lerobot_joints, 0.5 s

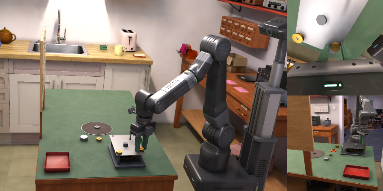R joints -26 22 97 0 60 79, 453 118 81, 0 0 -100, -80 -59 0, 33. Torso joints 410. Base. Camera 733 1509 798, -18 -93 -32, -98 15 10
{"j1.pos": -25.7, "j2.pos": 22.4, "j3.pos": 97.4, "j4.pos": 0.1, "j5.pos": 60.2, "j6.pos": 79.2, "grip.pos": 30, "t1.pos": 410.1, "forward.pos": 0.0, "left.pos": 0.0, "turn_left.pos": 0.0}

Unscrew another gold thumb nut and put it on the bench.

{"j1.pos": -25.8, "j2.pos": 22.2, "j3.pos": 97.9, "j4.pos": -0.1, "j5.pos": 59.7, "j6.pos": 142.4, "grip.pos": 30, "t1.pos": 410.1, "forward.pos": -0.2, "left.pos": 0.0, "turn_left.pos": 0.0}
